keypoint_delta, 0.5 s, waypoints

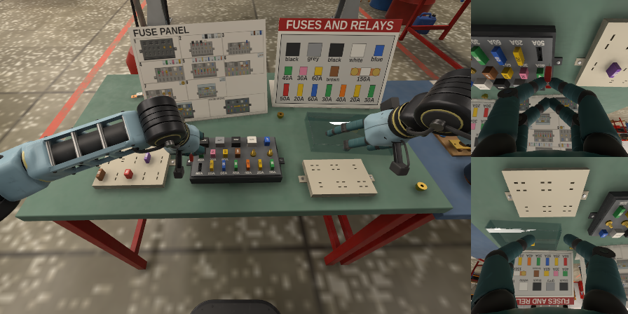R 294 371 345, -1 87 50, -100 0 -2, 41, tips 18 -29 131, 19 29 131, -19 66 131, -19 -66 131. L -124 436 382, 0 86 51, -100 1 -2, 2, tips 19 7 129, 19 -11 131, -19 -4 130, -19 5 130. Base. Head 0 52. Camera 541, 0 78 62, 100 0 0

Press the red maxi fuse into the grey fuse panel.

R500500500500500500500500500t500499500i500500500m500500500r500500500 L519521493508500500499500499t500475484i500540469m500537468r500462468 B500500500
